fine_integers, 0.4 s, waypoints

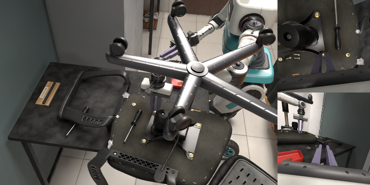R 452 169 828, 59 81 0, 81 -59 0, 18. L 430 585 848, -1 1 -100, 99 -13 -1, 15. Base. Camera 341 1448 1845, 13 -69 -72, -98 -21 2
45186,16882,82778,-16510,-8457,-16605,1792,43014,58508,84810,-23536,-20642,22,1499,0,0,0

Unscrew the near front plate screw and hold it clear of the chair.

45296,16790,82756,-16472,-8495,-16564,1792,41768,60627,84843,-23645,-20703,-34,1367,60,-37,-36
